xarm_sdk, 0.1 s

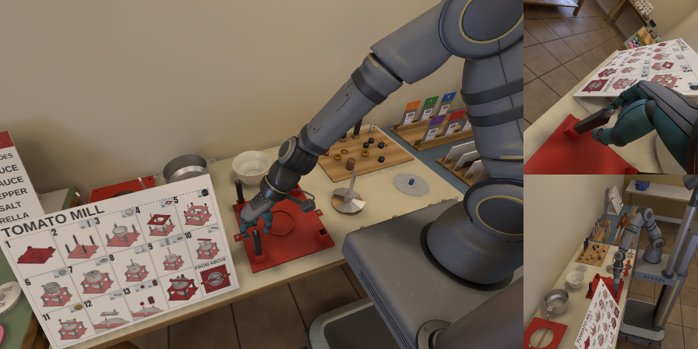R 268 359 910, -2 -1 -100, 1 100 -1, 19, tips 13 17 105, 13 62 106, 5 36 60. Base. Camera -64 422 1409, 71 -18 -68, -31 -95 -6
arm.set_servo_cartesian([268.2, 358.8, 910.3, -179.6, -1.2, 179.4])
arm.set_gripper_position(204)
arm.move_thumb(13.0, 17.2, 104.7)
arm.move_index(13.3, 61.8, 105.7)
arm.move_middle(5.1, 36.5, 60.2)
base.move(0.0, 0.0, 0.0)

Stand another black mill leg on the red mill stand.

arm.set_servo_cartesian([293.8, 331.9, 943.8, -179.6, -1.2, 173.9])
arm.set_gripper_position(248)
arm.move_thumb(13.1, 14.3, 104.8)
arm.move_index(12.3, 64.5, 105.7)
arm.move_middle(5.6, 36.2, 61.6)
base.move(0.1, 0.0, 0.0)
